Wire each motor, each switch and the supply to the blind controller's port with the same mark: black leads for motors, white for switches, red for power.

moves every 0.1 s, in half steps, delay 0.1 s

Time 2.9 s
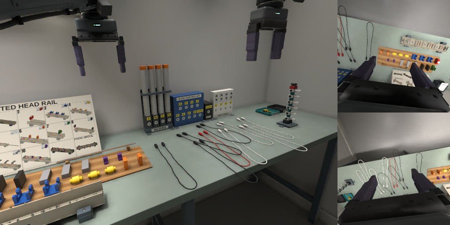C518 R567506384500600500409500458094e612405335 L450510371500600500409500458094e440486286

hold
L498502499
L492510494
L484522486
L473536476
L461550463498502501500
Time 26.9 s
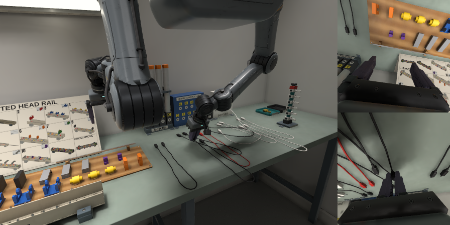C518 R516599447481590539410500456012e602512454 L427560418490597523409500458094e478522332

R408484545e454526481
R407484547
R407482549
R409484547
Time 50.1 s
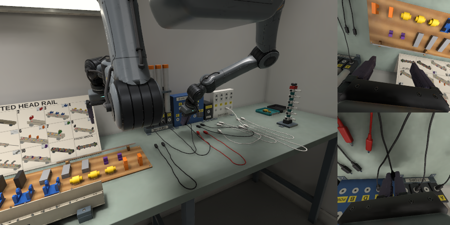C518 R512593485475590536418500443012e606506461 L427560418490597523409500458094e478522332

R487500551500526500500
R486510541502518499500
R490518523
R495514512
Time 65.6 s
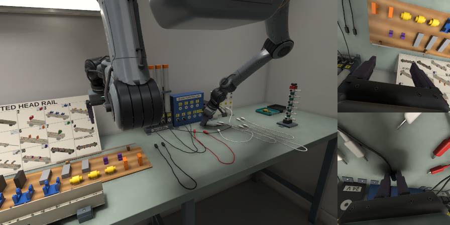C518 R544606503464590524444500417012e623494462 L427560418490597523409500458094e478522332

hold
hold
R502492499
R504480499500504500500
R502472499500512500500
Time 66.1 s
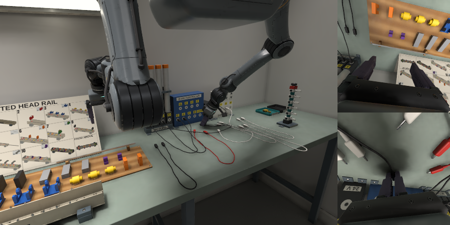C518 R544605502464590525444500417012e624493462 L427560418490597523409500458094e478522332

R497468503500520500500
R489470505500528500500
R485478506500532500500e496502501
R485484506500532500500e490506503
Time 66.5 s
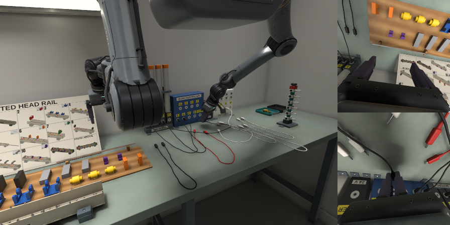C518 R543598503469590530430500428012e625492461 L427560418490597523409500458094e478522332

R486486508500532500500
R484486508500532500500
R482488511500530500500
R483494515500526500500
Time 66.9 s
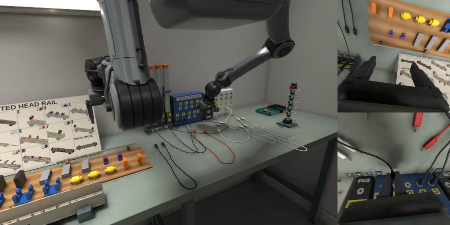C518 R540595505477590537415500448012e622496461 L427560418490597523409500458094e478522332

R486500518500518500500
R489504513500510500500
R496502507
hold
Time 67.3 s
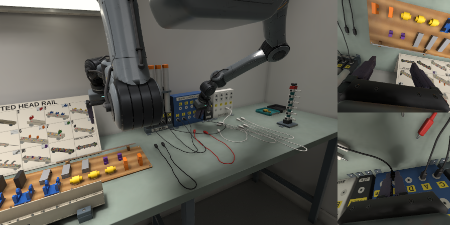C518 R537595508482590539409500458012e618498461 L427560418490597523409500458094e478522332

hold
R498498507
R494498516
R491498521
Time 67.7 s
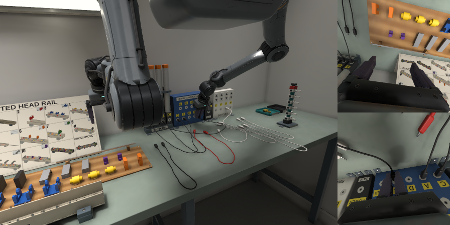C518 R536595510482590539409500458012e618498462 L427560418490597523409500458094e478522332

R490498523502500501500
R487494528
R484492533505500503500
R486492533
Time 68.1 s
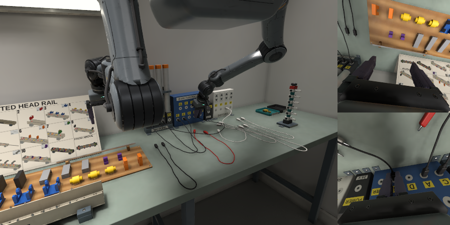C518 R535595512482590539410500457012e616499463 L427560417490597522409500458094e478522332

hold
hold
hold
R491494519505502503500
R495496512
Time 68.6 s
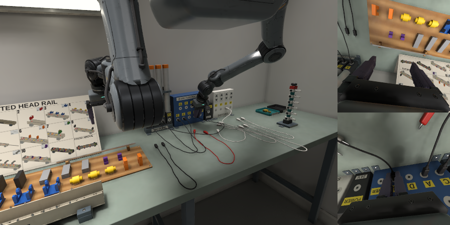C518 R535595512482590539409500458012e615499463 L427560417490597522409500458094e478522332

R499498504502502501500
R501498498500500500500
Re503494503
R501500498
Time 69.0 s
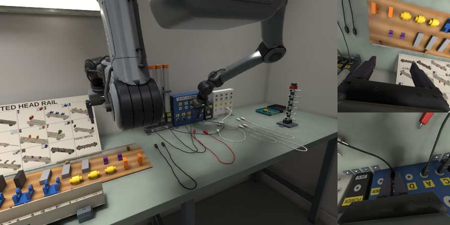C518 R535595512482590539409500458012e616499463 L426560418490597523409500458094e478522332

hold
hold
R501500498500500500510
R501500498500500500508
hold
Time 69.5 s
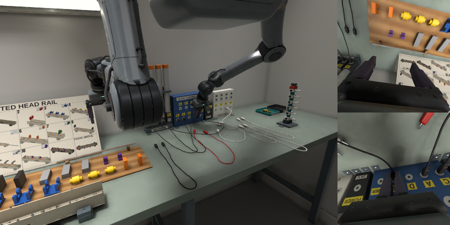C518 R535595512482590540409500458012e616498463 L426560418490597523409500458094e478522332

hold
hold
hold
R501492498
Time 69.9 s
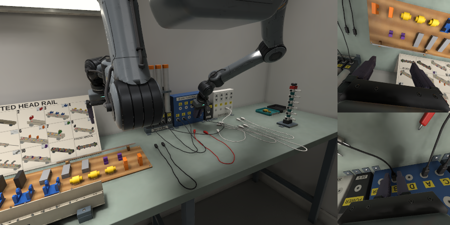C518 R535595512482590540409500458020e616498463 L427560418490597523409500458094e478522332

R504480491
R505474478500506500500
R502474462500514500500
R495484450500522500500
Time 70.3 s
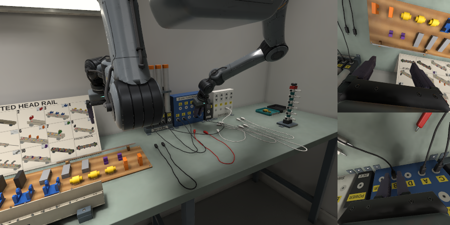C518 R536590508483590540408500461020e619497461 L427560418490597523409500458094e478522332

R489500441500528500500
R486510438500532500500
R486512438500532500500e482530480
R486512440500532500500e478528481
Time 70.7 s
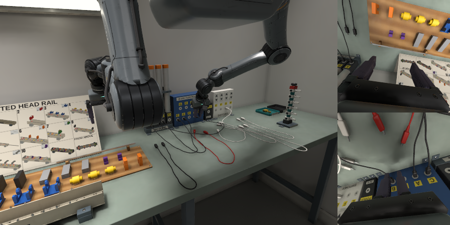C518 R534591495492590543402500482020e617503456 L427560418490597523409500458094e478522332

R489512441500532500500e478528479
R488512439500532500500
R487510441500530500500
R489508449500526500500
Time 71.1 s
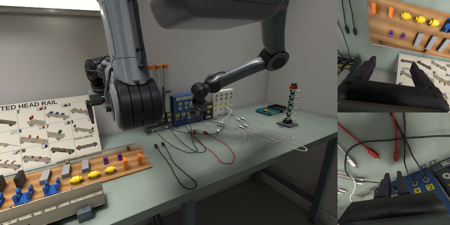C518 R531593482503590543400500506020e612509451 L427560418490597523409500458094e478522332

R493506465500518500500
R497504480500510500500
hold
hold
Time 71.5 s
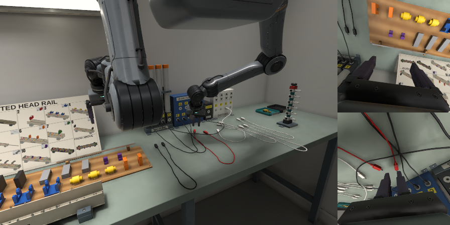C518 R530594475508590543402500518020e609511450 L427560418490597523409500458094e478522332

hold
R502510506
R503522510
R504532514500498500500
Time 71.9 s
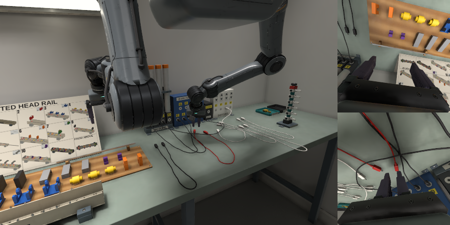C518 R530597476508590543402500518020e609512450 L427560418490597523409500458094e478522332

R503538518
R493526514
R483512506
R484510502
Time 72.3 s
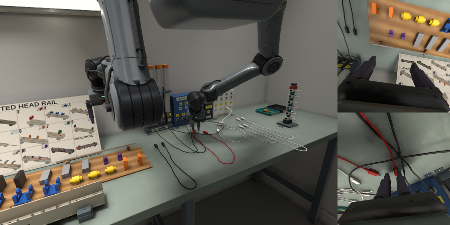C518 R528602479507590543402500517020e605513451 L427560418490597523409500458094e478522332

R494512502
R500514500
R502514499
R500510500
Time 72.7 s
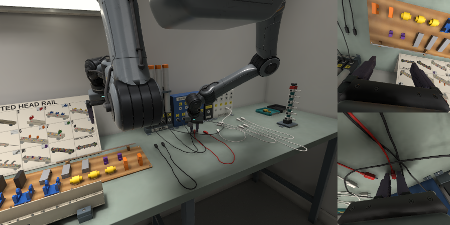C518 R528605479507590543402500517020e604513451 L427560418490597523409500458094e478522332

hold
R500500500
hold
R502500499500500500480
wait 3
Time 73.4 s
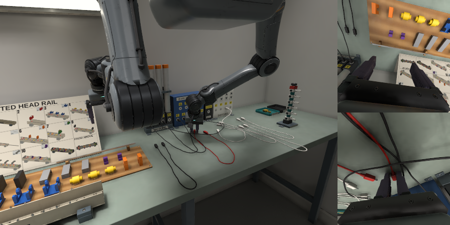C518 R528606479507590543402500517020e603513451 L427560418490597523409500458094e478522332

hold
hold
R500498500
R499484498500498500500
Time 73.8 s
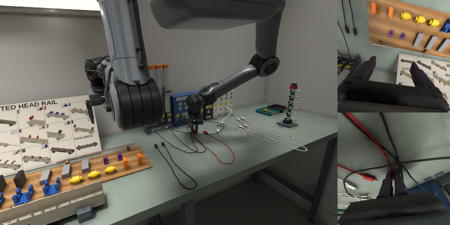C518 R528606479507590543402500517012e604513451 L427560418490597523409500458094e478522332

R504470499500494500500
R517464518500486500500e533478514
R529462540500476500500
R538462558500470500500
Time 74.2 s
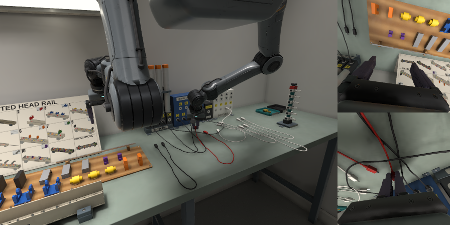C518 R531598483502590543400500506012e611508454 L426560418490597523409500458094e478522332

R540470560500466500500
R540472560500466500500
R541470564500466500500
R541472564500466500500
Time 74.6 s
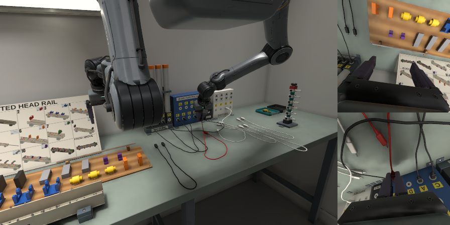C518 R540591496491590543402500480012e622498458 L427560418490597523409500458094e478522332

R539476562500466500500e533448524
R530498560500472500500
R517520558500478500500
R504532538500488500500
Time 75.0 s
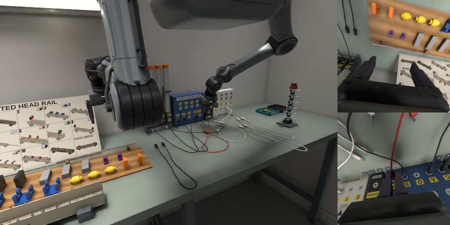C518 R547591510482590540409500459012e626491462 L427560418490597523409500458094e478522332

R495530522
R496518509
R499506502
hold
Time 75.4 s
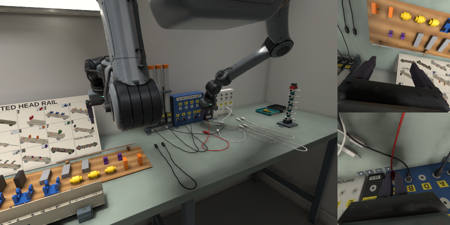C518 R546595513482590540409500458012e623493463 L427560418490597523409500458094e478522332

hold
R496498507
R493498514
R491498521
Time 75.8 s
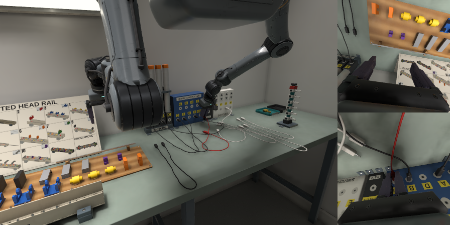C518 R546595514482590540409500458012e622493463 L427560418490597523409500458094e478522332

R488498524502500499500
R487494530504500501500
R485494537505500503500
R485494537
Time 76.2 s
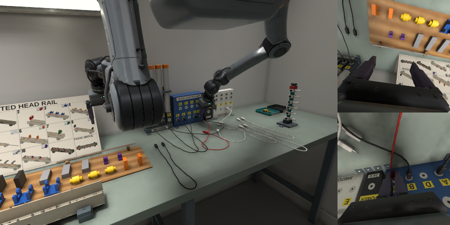C518 R545595517482590539410500457012e620494464 L427560417490597522409500458094e478522332

R487492530
hold
hold
R491494521
R495496514505502503500
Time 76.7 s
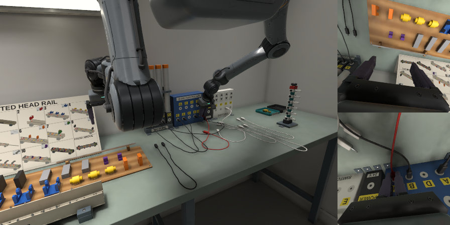C518 R545595517482590539409500458012e620494464 L427560417490597522409500458094e478522332

R500498506502502501500
R502500499
R501500498500500500500
hold
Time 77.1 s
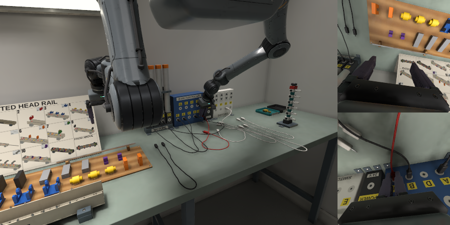C518 R545595517482590540409500458012e621494464 L426560418490597523409500458094e478522332

hold
R501500498500500500510
R501500498500500500508
hold
hold
